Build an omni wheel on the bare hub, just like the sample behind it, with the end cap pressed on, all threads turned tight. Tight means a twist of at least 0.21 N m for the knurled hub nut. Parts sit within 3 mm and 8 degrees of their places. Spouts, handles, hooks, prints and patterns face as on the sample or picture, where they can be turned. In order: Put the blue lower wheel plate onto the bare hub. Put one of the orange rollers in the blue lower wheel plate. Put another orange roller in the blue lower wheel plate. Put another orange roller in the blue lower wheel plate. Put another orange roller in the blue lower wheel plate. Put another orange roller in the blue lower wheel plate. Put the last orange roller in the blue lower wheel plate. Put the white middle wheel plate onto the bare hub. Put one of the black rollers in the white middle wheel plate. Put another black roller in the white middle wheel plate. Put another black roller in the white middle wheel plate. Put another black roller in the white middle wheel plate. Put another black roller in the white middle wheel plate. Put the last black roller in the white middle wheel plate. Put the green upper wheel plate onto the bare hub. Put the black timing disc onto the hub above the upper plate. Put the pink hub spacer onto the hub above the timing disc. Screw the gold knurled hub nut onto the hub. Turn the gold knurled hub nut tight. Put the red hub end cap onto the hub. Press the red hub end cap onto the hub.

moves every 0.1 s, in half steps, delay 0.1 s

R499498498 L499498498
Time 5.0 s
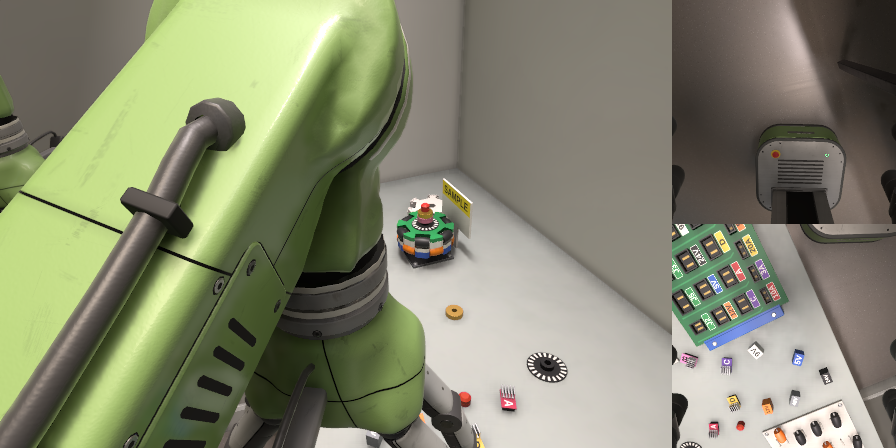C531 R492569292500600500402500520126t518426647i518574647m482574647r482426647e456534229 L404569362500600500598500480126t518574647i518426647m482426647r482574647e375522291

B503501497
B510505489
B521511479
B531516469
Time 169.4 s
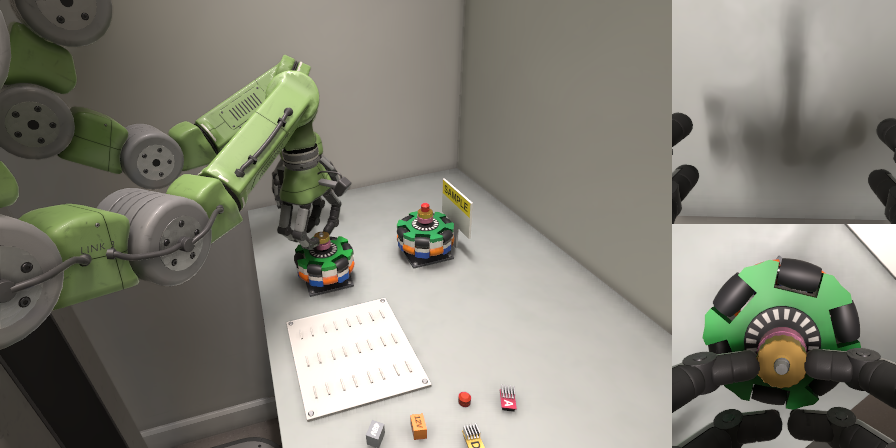C531 R477605420500600500428500430023t519480630i518519630m482509627r482491627e441558354 L470608472500600500403500476114t518565647i518435647m482435647r482565646e410560426

R516498504500612500500
R516500500500614500500
R516500496500614500500
R516498494500612498500
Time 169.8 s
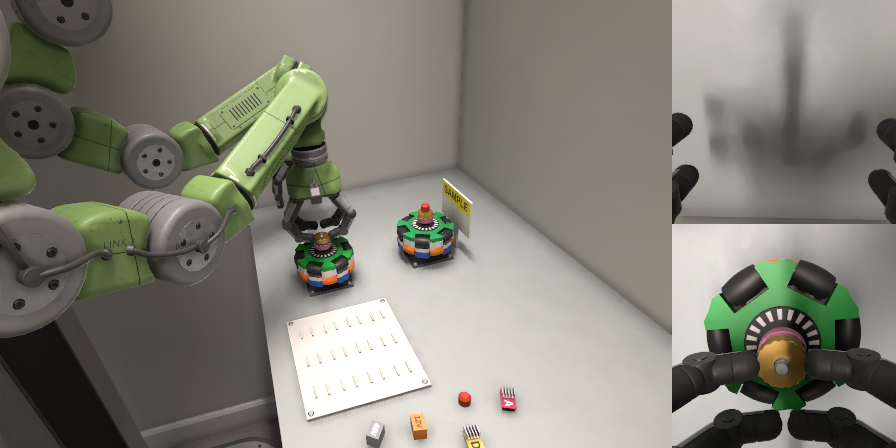C531 R480605421500600500400500508023t519480630i518519630m482509627r482491627e444561356 L470608472500600500403500476114t518565647i518435647m482435647r482565646e410560426

R514498490500612498500
R512498488502614500500
R510498484502614500500
R506500482500612500500
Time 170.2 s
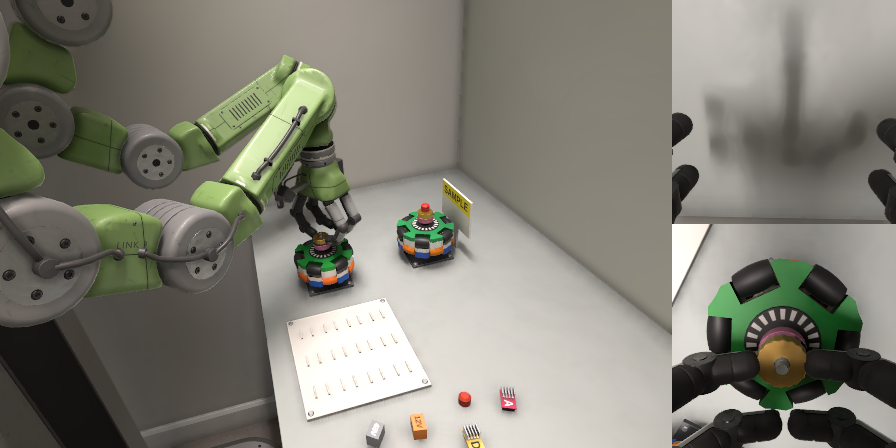C531 R483605420500600500433500574023t519480630i518519630m482509627r482491627e445564356 L470608472500600500403500476114t518565647i518435647m482435647r482565646e410560426

R502500482500612500500
R500500480500612500500e498508492
R496498480500612500500
R492498482500612500500
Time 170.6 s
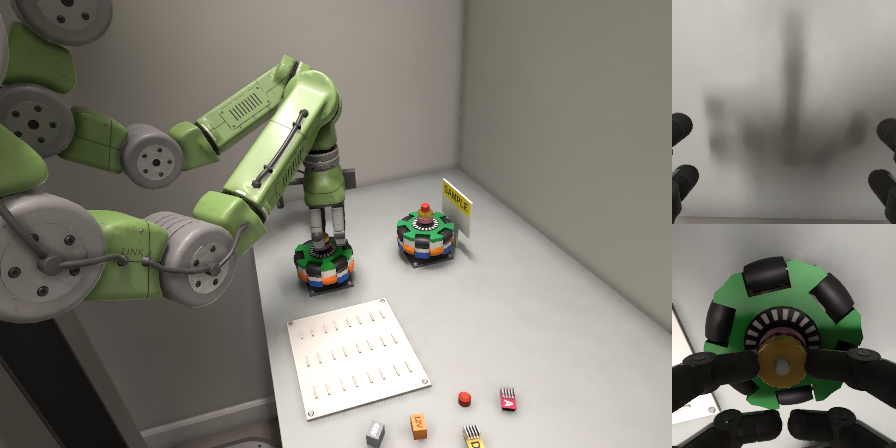C531 R485605416500600500522500598023t519480630i518519630m482509627r482491627e444567354 L470608472500600500403500476114t518565647i518435647m482435647r482565646e410560426

R488500484500612500500
R486500486500610500500
R486498490500596500500
R488498492500574500500
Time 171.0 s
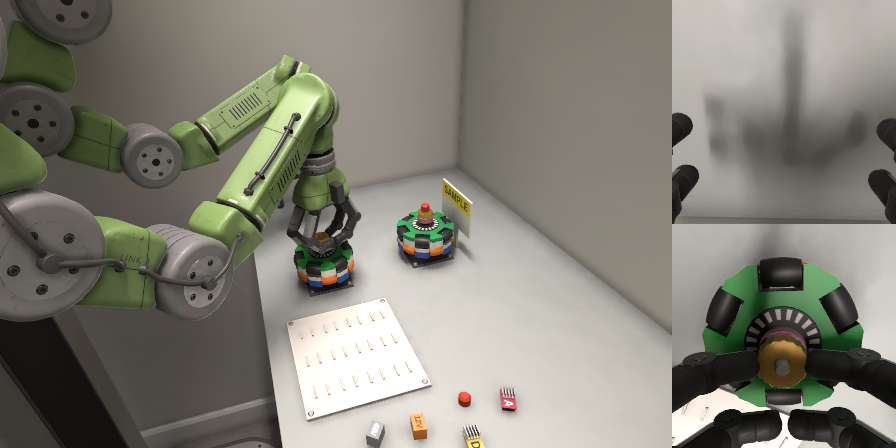C531 R482605413500600500587500550023t519480630i518519630m482509627r482491627e443571352 L470608472500600500403500476114t518565647i518435647m482435647r482565646e410560426

R492500494500542500500
hold
hold
hold
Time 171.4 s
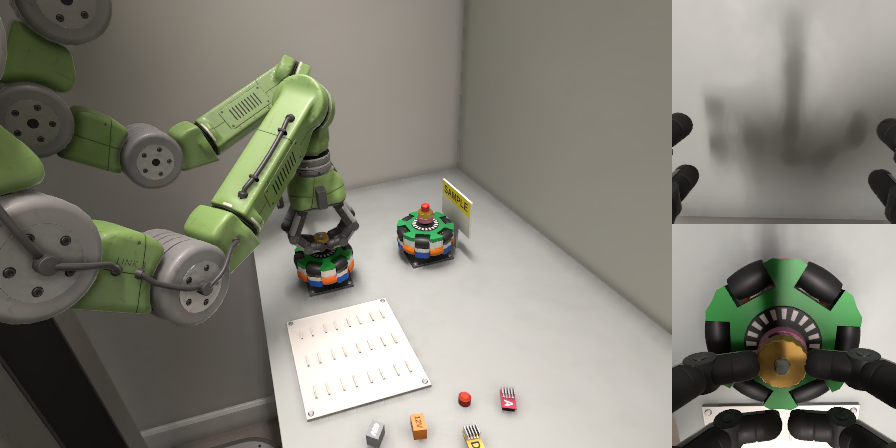C531 R481605412500600500597500525023t519480630i518519630m482509627r482491627e443571352 L470608472500600500403500476114t518565647i518435647m482435647r482565646e410560426

R498498498t500503499i500495498
R500496498500494500500t500500501i500499500
R504496500500466500500t500499500i500501500m500501500r500499500
R508498504500434500500t500498500i500501500m500502500r500498500
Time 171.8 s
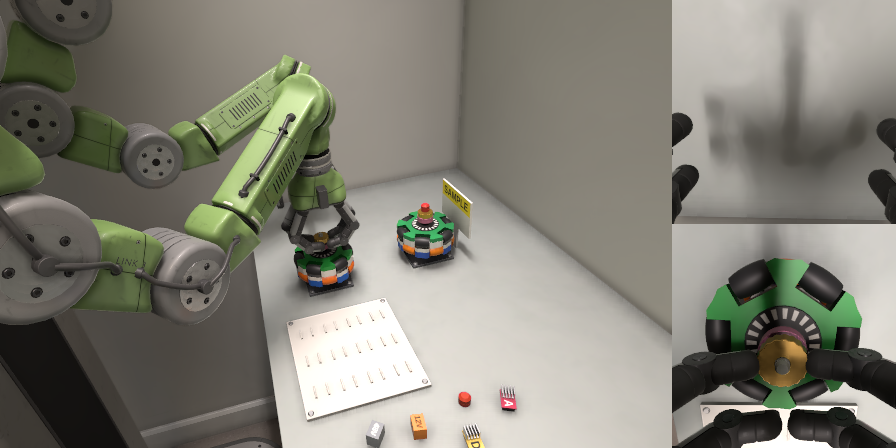C531 R482605413500600500593500535025t519479631i518520631m482509627r482491627e443570352 L470608472500600500403500476114t518565647i518435647m482435647r482565646e410560426

R510498506500410498500t500497499i500502499m500503500r500497500
R510498508502394498500t500497499i500502499m500504500r500496500
R508500512500388500500t500497500i500505500m500509502r500490502
R506498514500388500500t500499500i500504500m500510503r500490503
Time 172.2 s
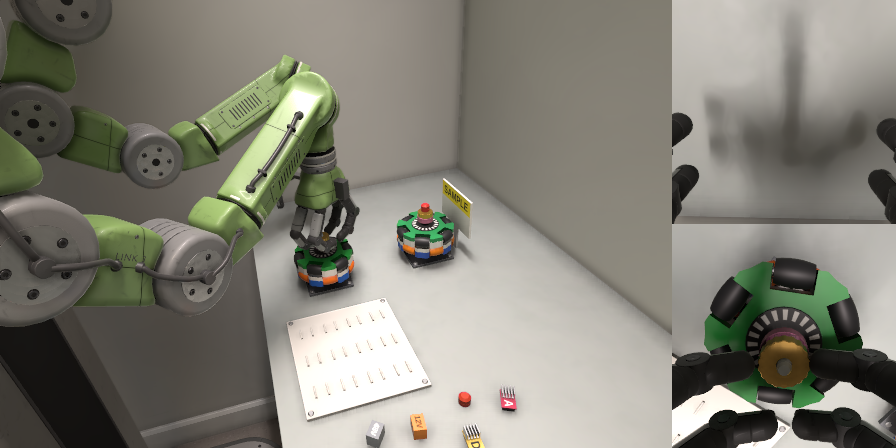C531 R484605415500600500544500590031t519476630i518523630m482514627r482486627e444567354 L470608472500600500403500476114t518565647i518435647m482435647r482565646e410560426

R502498514500388500500i500502500
R498498514500388500500t500501500i500499500m500505502r500495502
R494498514500388500500m500503501
R492498512500388500500
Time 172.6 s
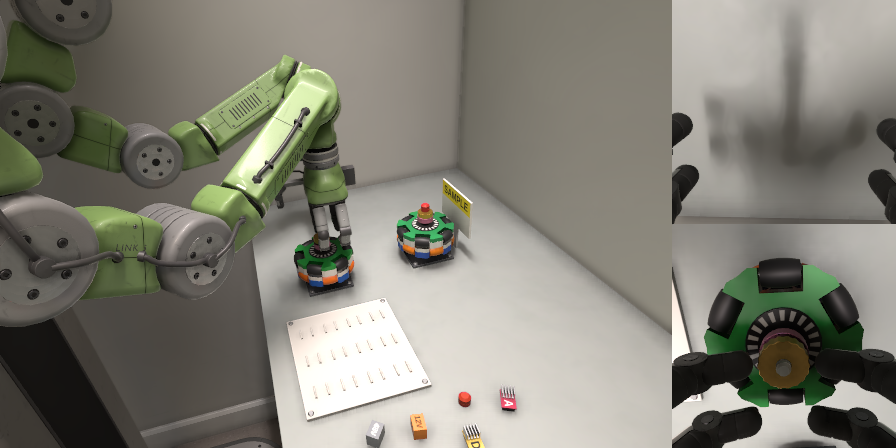C531 R484605418500600500471500596033t519476630i518525631m482522630r482478630e445564355 L470608472500600500403500476114t518565647i518435647m482435647r482565646e410560426

R488500510500386500500
R484500510502386500500
R484498506502388500500
R482498502500388500500
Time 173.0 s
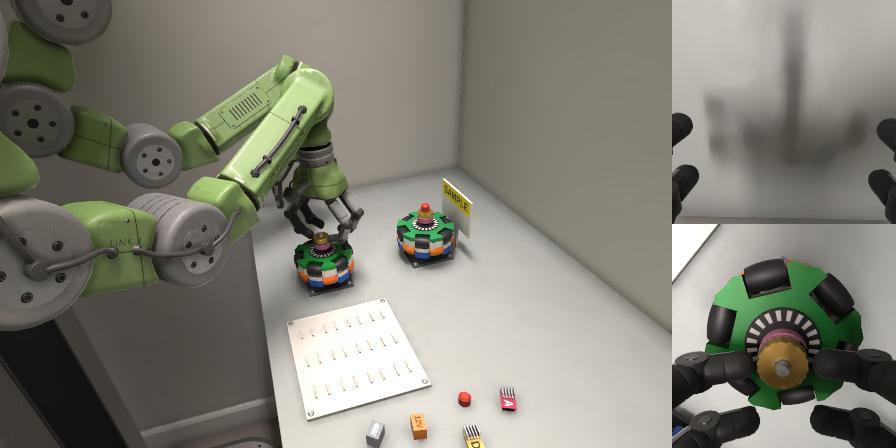C531 R481605421500600500405500531031t519477630i518524631m482523630r482477630e444560356 L470608472500600500403500476114t518565647i518435647m482435647r482565646e410560426

R482498498500388500500
R482500494500388500500
R484500492500388500500
R484500488500388500500
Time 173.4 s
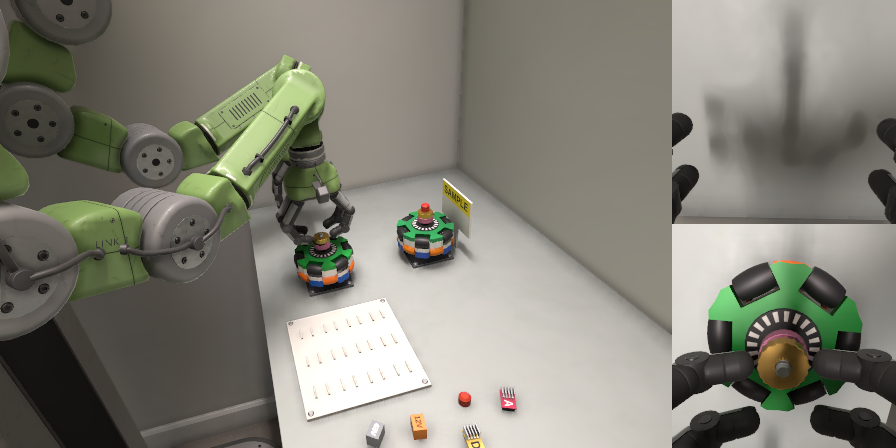C531 R478605421500600500414500448031t519477630i518524631m482523630r482477630e442558354 L470608472500600500403500476114t518565647i518435647m482435647r482565646e410560426

R486498486500388500500
R490498484500386500500
R494500482500386500500
R496500480500388500500
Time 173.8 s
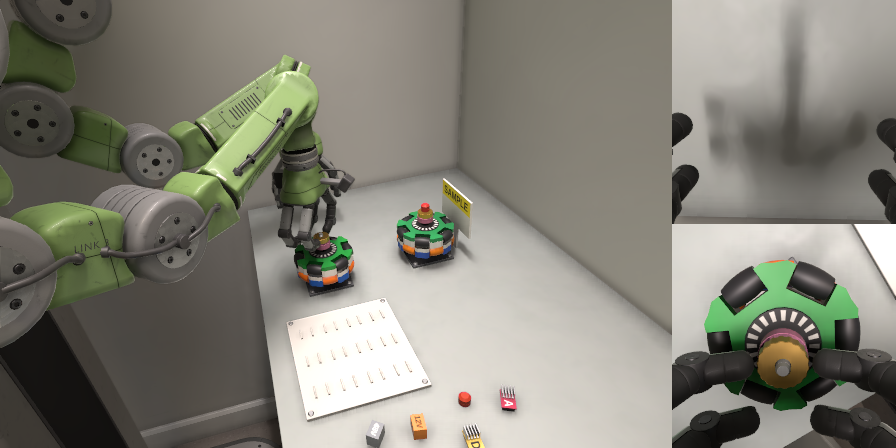C531 R476605418500600500483500401031t519477630i518524631m482523630r482477630e439555351 L470608472500600500403500476114t518565647i518435647m482435647r482565646e410560426

R500498480500388500500
R504498482500388500500
R508500484500388500500
R510500486500392500500
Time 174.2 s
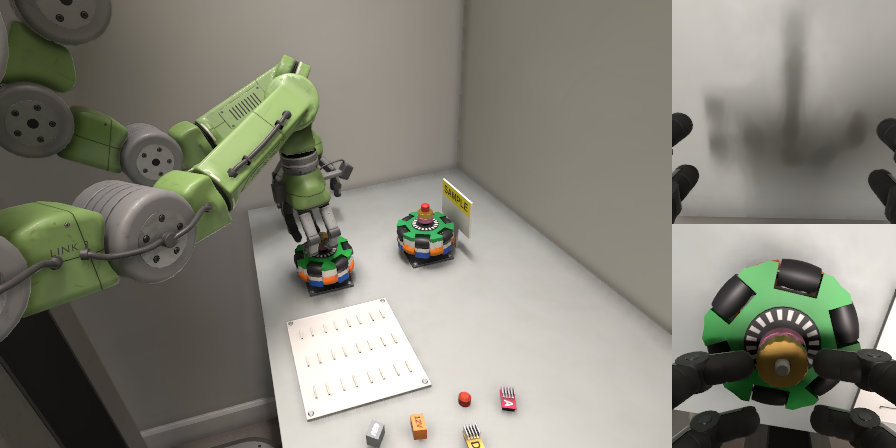C531 R476605414500600500554500416031t519477630i518524631m482523630r482477630e439553348 L470608472500600500403500476114t518565647i518435647m482435647r482565646e410560426

R510498488500404500500e500474494 Le500502500
R508498492500424500500e502484496
R504500494500458500500
R500500496500486500500
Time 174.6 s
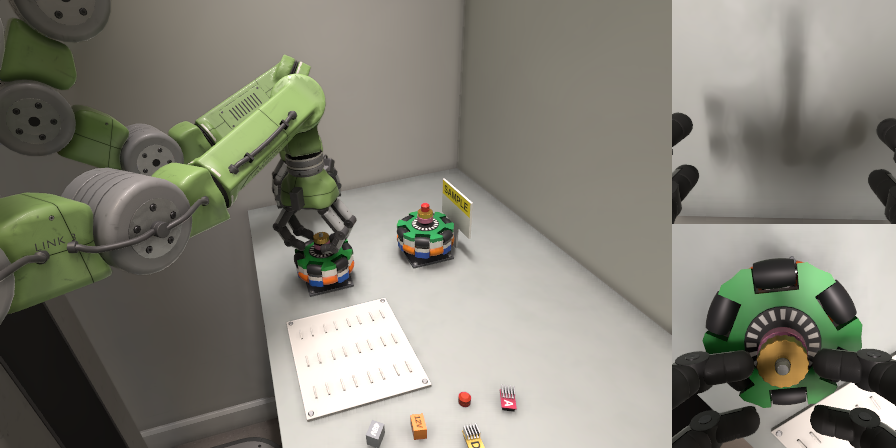C531 R479606412500600500594500467031t519477630i518524631m482523630r482477630e439549347 L470608472500600500403500476114t518565647i518435647m482435647r482565646e410561426

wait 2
Rt500503500i500497500m500498500r500502500
Rt500506500i500495500m500496500r500505500
Ri500495500m500496500
Rt500499500i500495500m500496500r500505500
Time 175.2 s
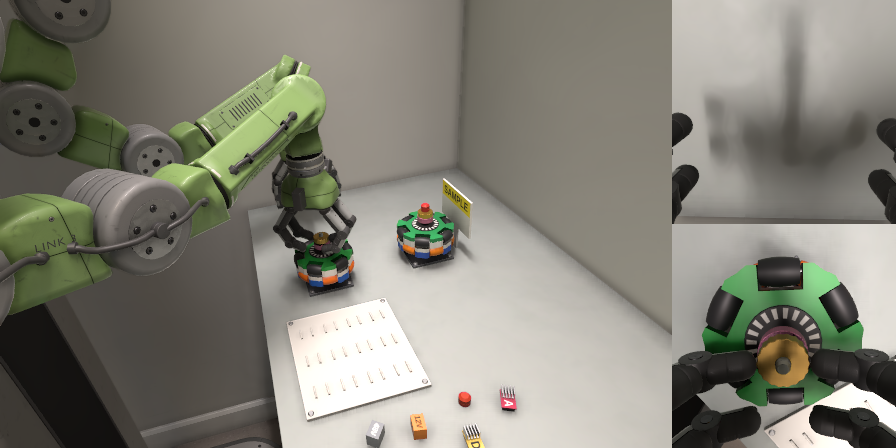C531 R479605412500600500595500468027t519479631i518522631m482522630r482479630e439549347 L470608472500600500403500476114t518565647i518435647m482435647r482565646e410561426

Ri500500499m500496501r500504501
Rt500499499i500498499m500499500r500501500
Rt500503498i500495497m500497498r500503498
Rt500505498i500491497m500495497r500505497
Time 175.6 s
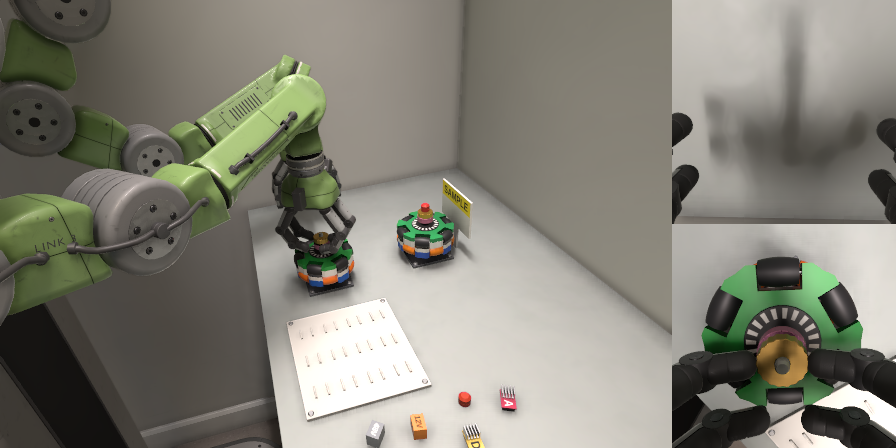C531 R479605412500600500595500468026t519479630i518520631m482517630r482484630e439549347 L470608472500600500403500476114t518565647i518435647m482435647r482565646e410561426

R498498500500506500500t500506498i500491496m500494497r500506496
R494498502500534500500t500506498i500490496m500494498r500506497
R490498504500566500500t500507498
R488498506500590500500r500502500
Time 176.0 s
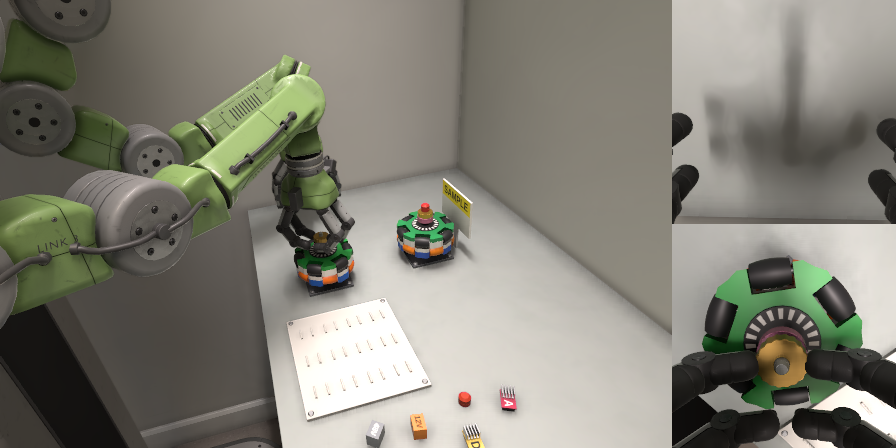C531 R478605413500600500583500445023t519480630i518519630m482511627r482490627e439550347 L470608472500600500403500476114t518565647i518435647m482435647r482565646e410561426

R488498510500606498500
R490500514500612498500
R494500514502612500500
R498498514502612500500
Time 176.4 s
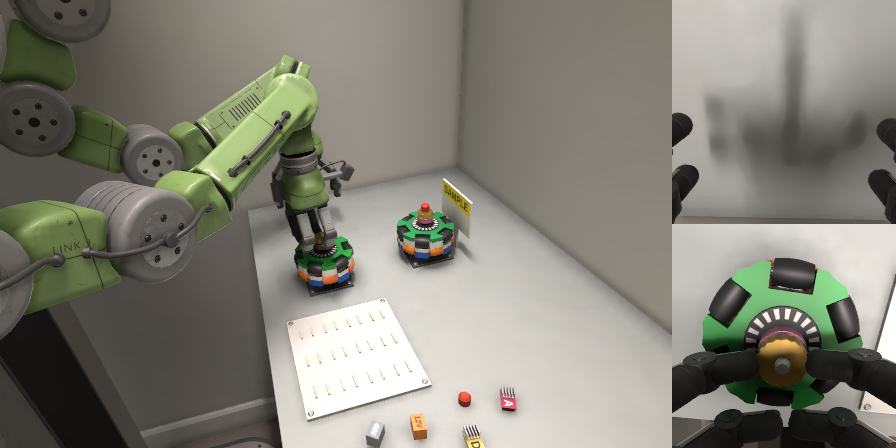C531 R476605416500600500517500401023t519480631i518519630m482510627r482491627e439554349 L470608472500600500403500476114t518565647i518435647m482435647r482565646e410561426

R500498514500614500500
R504500514500614500500
R506500514500612500500
R510500510500612500500
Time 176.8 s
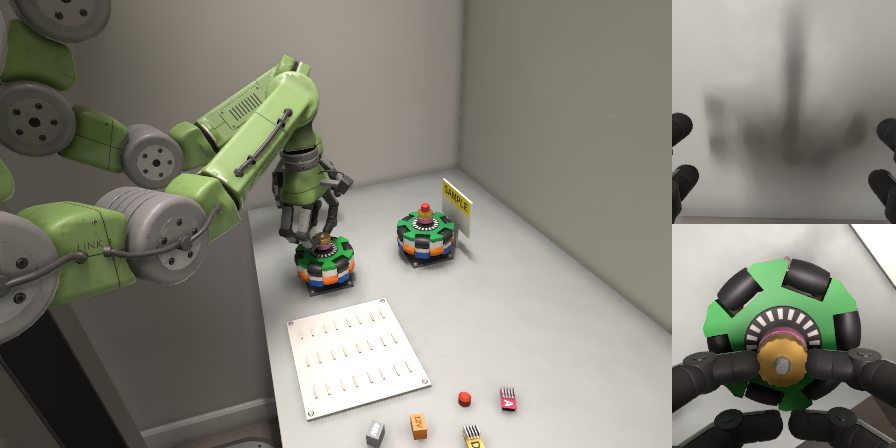C531 R476605419500600500445500416023t519480631i518519631m482510627r482491627e440556352 L470608472500600500403500476114t518565647i518435647m482435647r482565646e410561426

R512500508500612500500
R514498504500614500500
R516498500502614500500
R516500496502612500500
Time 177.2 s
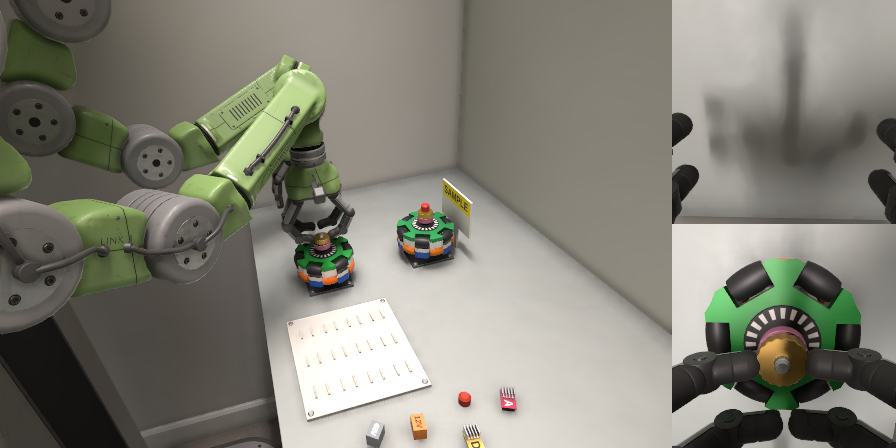C531 R479605421500600500401500487023t519480631i518519631m482510627r482491627e442559356 L470608472500600500403500476114t518565647i518435647m482435647r482565646e410561426

R514500494500612500500
R514498490500612500500
R512498486500612500500
R510500484500612500500
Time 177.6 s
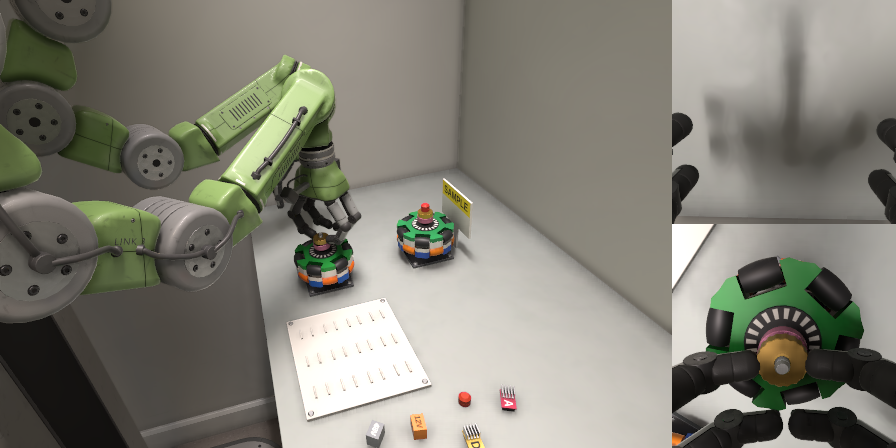C531 R483605420500600500432500573023t519480631i518519631m482510627r482491627e445563356 L470608472500600500403500476114t518565647i518435647m482435647r482565646e410561426

R506500482500614500500
R502498482500612500500
R500498480500612500500
R496500480500612500500
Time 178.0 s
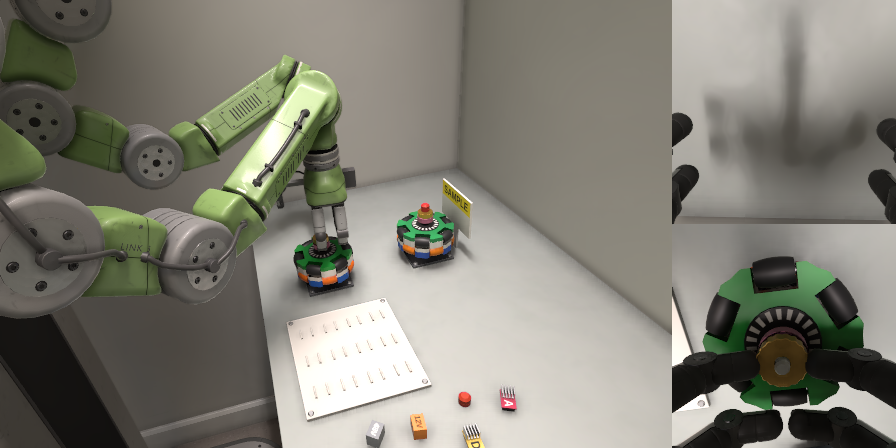C531 R485605417500600500500500600023t519480631i518519631m482510627r482491627e445566355 L470608472500600500403500476114t518565647i518435647m482435647r482565646e410561426

R492500482500612498500
R488498484500612498500
R486500486500608500500
R488500490500596500500
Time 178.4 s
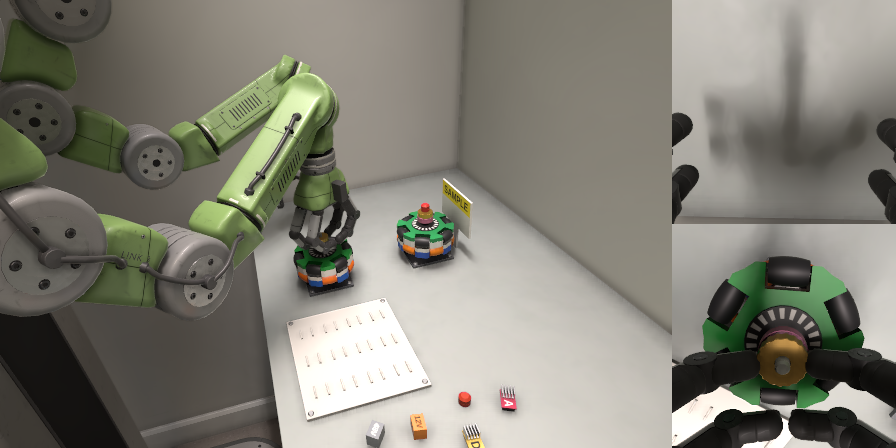C531 R483606413500600500581500558023t519480631i518519631m482510627r482491627e443571353 L470608472500600500403500476114t518565647i518435647m482435647r482565646e410561426

R488500494500576500500
R492500496500542500500
hold
hold
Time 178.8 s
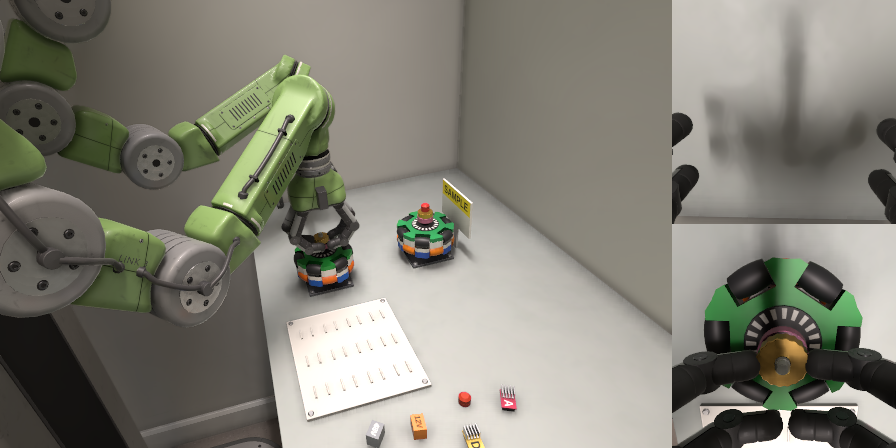C531 R481606412500600500597500526023t519480631i518519631m482510627r482491627e443571352 L470608472500600500403500476114t518565647i518435647m482435647r482565646e410561426

R498498498t500505498i500492498
R500496498500494500500t500502499i500497499
R504496500500468500500t500499500i500501500m500501500r500499500
R508498504500434500500t500498500m500502500r500498500
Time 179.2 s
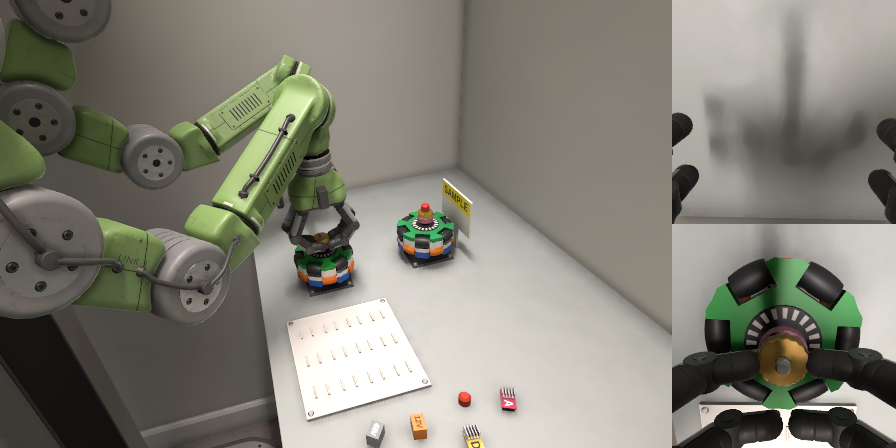C531 R482605413500600500593500536025t519480631i518520631m482510627r482491627e443570352 L470608472500600500403500476114t518565647i518435647m482435647r482565646e410561426

R510498506500408500500i500501499m500503500r500497500
R510498508502394500500t500497499i500502499m500503500r500497500
R508500512500390500500t500495500i500505500m500507501r500493501
R506500514500388500500t500497500i500505500m500509502r500490502
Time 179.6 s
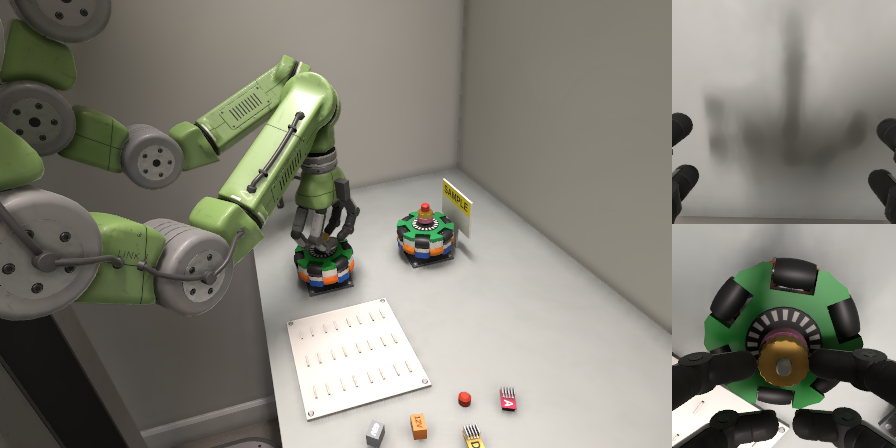C531 R484605415500600500543500590030t519476630i518523631m482514627r482487627e444567354 L470608472500600500403500476114t518565647i518435647m482435647r482565646e410561426

R502498514500388500500t500500501i500503500m500509503r500491503
R498498514502388500500t500502500i500499500r500493503
R494498514502388500500
R490498514500388498500m500502501
